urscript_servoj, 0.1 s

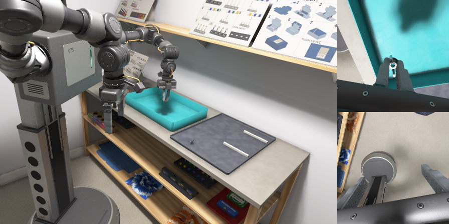R joints 135 37 -121 128 -68 26 169, 422 -260 348, 0 0 -100, 13 -99 0, 110. L joints 100 67 -114 117 -75 -4 83, 412 443 149, 1 0 -100, 83 55 1, 14. Torso joints 795. Base. Camera 737 -886 733, -20 87 -44, 96 26 9
servoj([2.3476, 0.6530, -2.1046, 2.2359, -1.1797, 0.4532, 2.9486]) # right
rq_move(0) # right
servoj([1.7389, 1.1612, -1.9884, 2.0393, -1.3033, -0.0669, 1.4439]) # left
rq_move(223) # left
set_torso([0.795])
set_base([0.000, 0.000, 0.0000])

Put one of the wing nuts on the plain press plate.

servoj([2.3468, 0.6525, -2.1045, 2.2381, -1.1795, 0.4506, 2.9510]) # right
servoj([1.7849, 1.3453, -2.0289, 2.1558, -1.3342, -0.0964, 1.5289]) # left
rq_move(236) # left
set_base([0.000, 0.000, -0.0002])
